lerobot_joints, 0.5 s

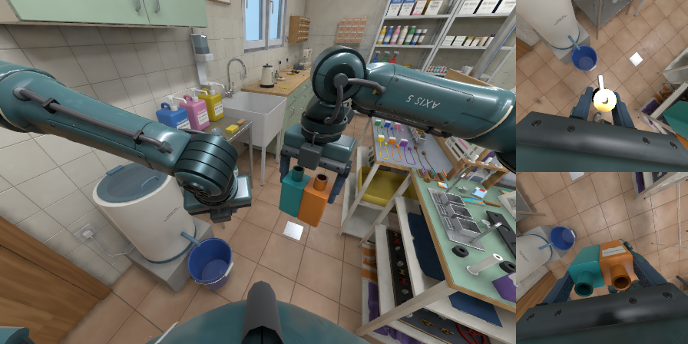R joints 100 33 -79 112 -76 102 -67, 381 -97 324, 0 0 -100, -54 -84 0, 95. L joints 118 27 -107 132 83 -81 116, 368 83 261, 41 8 -91, 21 -98 0, 33. Torso joints 457. Base. Head 1 39. Camera 115 2 576, 78 1 -63, 2 -100 0
{"right_j1.pos": 100.4, "right_j2.pos": 33.5, "right_j3.pos": -79.0, "right_j4.pos": 111.9, "right_j5.pos": -75.5, "right_j6.pos": 101.8, "right_j7.pos": -66.6, "right_grip.pos": 87, "left_j1.pos": 117.9, "left_j2.pos": 26.6, "left_j3.pos": -107.0, "left_j4.pos": 131.5, "left_j5.pos": 83.5, "left_j6.pos": -81.0, "left_j7.pos": 116.1, "left_grip.pos": 30, "t1.pos": 457.0, "forward.pos": 0.0, "left.pos": 0.0, "turn_left.pos": 0.0, "pan.pos": 1.0, "tilt.pos": 39.0}

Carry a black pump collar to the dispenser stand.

{"right_j1.pos": 100.5, "right_j2.pos": 33.4, "right_j3.pos": -79.0, "right_j4.pos": 111.8, "right_j5.pos": -75.5, "right_j6.pos": 101.9, "right_j7.pos": -66.6, "right_grip.pos": 83, "left_j1.pos": 117.9, "left_j2.pos": 26.8, "left_j3.pos": -107.1, "left_j4.pos": 131.6, "left_j5.pos": 83.4, "left_j6.pos": -81.0, "left_j7.pos": 116.1, "left_grip.pos": 21, "t1.pos": 457.1, "forward.pos": 23.2, "left.pos": -5.4, "turn_left.pos": -1.8, "pan.pos": 1.0, "tilt.pos": 39.0}
